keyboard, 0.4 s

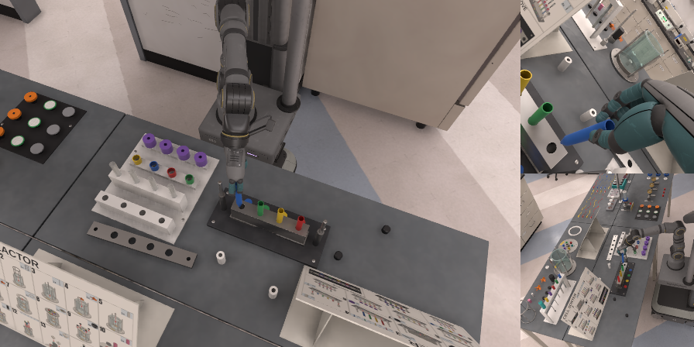R -38 790 427, 0 100 0, -12 0 -99, 9, tips 14 31 105, 19 52 104, 3 52 104. Base. Camera 990, 2 86 50, 100 -2 0

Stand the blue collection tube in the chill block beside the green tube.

> d2 f5 w1 q1 x9
